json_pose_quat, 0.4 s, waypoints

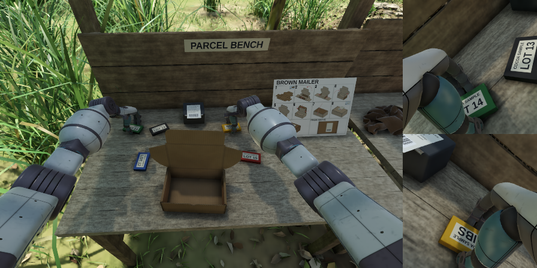R 901 -166 21, 0 0 -100, 99 16 0, 51, tips 22 22 153, 30 93 155, 6 93 155. L 892 374 22, 0 0 -100, -96 27 0, 51, tips 21 -22 153, 30 -93 155, 6 -93 155. Base. Head 0 46. Camera 115 0 765, 70 0 -72, 0 -100 0
{"right": {"position": [0.901, -0.166, 0.021], "rotation": [0.001, -0.647, -0.763, 0.002], "gripper": 0.051, "thumb": [0.022, 0.022, 0.153], "index": [0.030, 0.093, 0.155], "middle": [0.006, 0.093, 0.155]}, "left": {"position": [0.892, 0.374, 0.022], "rotation": [0.000, 0.602, -0.798, 0.002], "gripper": 0.051, "thumb": [0.021, -0.022, 0.153], "index": [0.030, -0.093, 0.155], "middle": [0.006, -0.093, 0.155]}, "base": [0.000, 0.000, 0.000], "head": [0.000, 0.799]}

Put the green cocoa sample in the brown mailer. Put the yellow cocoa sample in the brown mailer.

{"right": {"position": [0.884, -0.170, 0.102], "rotation": [0.001, -0.637, -0.771, 0.003], "gripper": 0.036, "thumb": [0.022, 0.034, 0.151], "index": [0.030, 0.085, 0.154], "middle": [0.006, 0.088, 0.153]}, "left": {"position": [0.880, 0.371, 0.099], "rotation": [-0.001, 0.586, -0.810, 0.002], "gripper": 0.037, "thumb": [0.022, -0.033, 0.152], "index": [0.030, -0.085, 0.154], "middle": [0.006, -0.089, 0.154]}, "head": [-0.002, 0.799]}
